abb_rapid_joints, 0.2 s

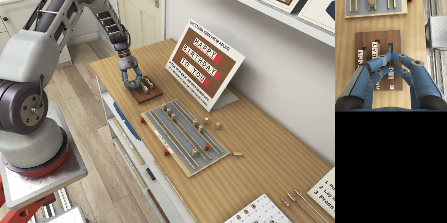R joints -44 64 83 -25 53 -116, 669 334 52, 4 -44 -90, -100 1 -5, 0, tips 18 -4 146, 18 6 145, -18 12 146, -18 -11 146. Torso joints 540. Base. Camera 294 -554 834, 38 59 -72, 85 -53 1
MoveAbsJ [-44.1,64.2,82.6,-25.2,53.5,-116.0], vmax, fine, tool0;
g_MoveTo 0.0;
Set_thumb [18.4,-4.5,145.5];
Set_index [18.4,6.1,145.5];
Set_middle [-18.4,11.9,146.1];
Set_ring [-18.4,-11.4,146.2];
Set_torso [540.1];
Set_base [0.0,0.0,0.0];

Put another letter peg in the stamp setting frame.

MoveAbsJ [-44.6,63.8,83.7,-26.7,52.4,-113.8], vmax, fine, tool0;
Set_thumb [18.4,0.5,142.0];
Set_index [18.4,-3.9,140.0];
Set_middle [-18.4,-1.6,140.1];
Set_ring [-18.4,2.1,140.2];
